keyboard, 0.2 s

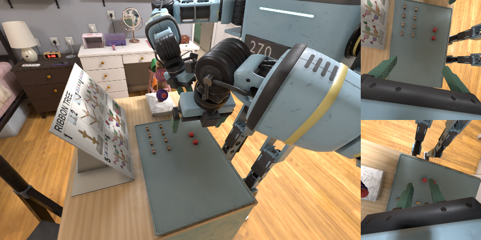R 43 356 587, 37 93 5, 70 -25 -66, 37. L 54 297 352, -9 92 37, 97 0 23, 110. Base. Camera 530, 2 62 78, 100 -4 0

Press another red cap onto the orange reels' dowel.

R> d9 f37 s21 i7 j4 L> s2 k1
